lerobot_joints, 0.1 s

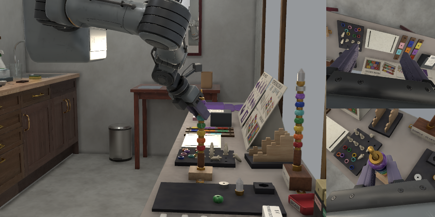R joints 80 34 -107 127 -32 -48 -67, 416 22 1011, 52 49 -70, 69 -73 0, 27. L joints 17 131 -8 130 -71 37 127, 295 445 1233, 0 0 -100, 0 100 0, 94. Torso joints 656. Base. Camera 409 -1334 1242, -9 98 -15, 100 9 0
{"right_j1.pos": 80.5, "right_j2.pos": 33.9, "right_j3.pos": -106.9, "right_j4.pos": 127.5, "right_j5.pos": -32.3, "right_j6.pos": -48.4, "right_j7.pos": -67.5, "right_grip.pos": 29, "left_j1.pos": 17.2, "left_j2.pos": 131.2, "left_j3.pos": -8.1, "left_j4.pos": 129.9, "left_j5.pos": -71.2, "left_j6.pos": 37.3, "left_j7.pos": 126.8, "left_grip.pos": 100, "t1.pos": 655.9, "forward.pos": 0.0, "left.pos": 0.0, "turn_left.pos": 0.0}

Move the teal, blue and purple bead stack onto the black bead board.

{"right_j1.pos": 80.4, "right_j2.pos": 34.8, "right_j3.pos": -106.9, "right_j4.pos": 128.2, "right_j5.pos": -30.5, "right_j6.pos": -48.4, "right_j7.pos": -68.8, "right_grip.pos": 0, "left_j1.pos": 17.2, "left_j2.pos": 131.2, "left_j3.pos": -8.1, "left_j4.pos": 129.9, "left_j5.pos": -71.2, "left_j6.pos": 37.3, "left_j7.pos": 126.9, "left_grip.pos": 100, "t1.pos": 655.8, "forward.pos": -0.2, "left.pos": -0.1, "turn_left.pos": 0.0}
